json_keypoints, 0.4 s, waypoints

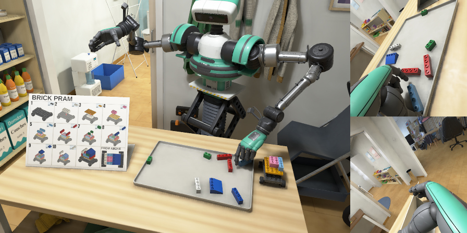R 569 -209 436, 65 68 -34, 71 -70 -3, 96, tips 15 -12 123, 21 106 124, 4 106 125, -13 107 122, -28 104 102. L 355 417 32, 0 0 -100, -97 26 0, 51, tips 15 -1 124, 15 -92 125, 7 -44 74, -10 -40 66, -21 -39 59. Camera 1230 801 732, -65 -58 -48, -67 74 2
{"right": {"points": [491.0, -290.0, 477.1, 527.5, -168.0, 437.8, 610.3, -249.2, 433.9], "thumb": [15.0, -12.0, 123.1], "index": [21.1, 105.6, 124.2], "middle": [4.0, 106.3, 125.3], "ring": [-12.5, 106.7, 121.6], "little": [-28.1, 104.4, 102.2]}, "left": {"points": [354.5, 417.4, 151.7, 320.4, 426.3, 31.6, 389.4, 407.7, 31.8], "thumb": [14.6, -1.4, 124.3], "index": [14.9, -91.8, 125.2], "middle": [6.5, -43.9, 74.0], "ring": [-10.2, -40.2, 65.7], "little": [-21.4, -38.7, 59.3]}}

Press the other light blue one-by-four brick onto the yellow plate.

{"right": {"points": [490.4, -290.2, 476.9, 527.4, -168.3, 437.7, 609.9, -249.8, 433.8]}, "left": {"points": [367.1, 415.4, 147.7, 333.2, 424.3, 27.5, 402.0, 405.8, 27.9], "thumb": [14.5, -0.2, 124.2], "index": [14.9, -91.6, 125.2], "middle": [6.6, -43.7, 73.5], "ring": [-10.2, -40.2, 65.8], "little": [-21.0, -38.8, 59.3]}}
